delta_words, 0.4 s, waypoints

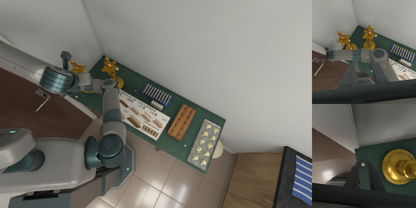R -593 1148 484, -18 97 19, 73 0 68, 26. L -290 646 349, -7 87 49, 99 0 14, 39. Base. Camera 1227, 8 94 34, 100 -9 0

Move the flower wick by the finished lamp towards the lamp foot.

R right 1 down 45 L down 1 B500500500
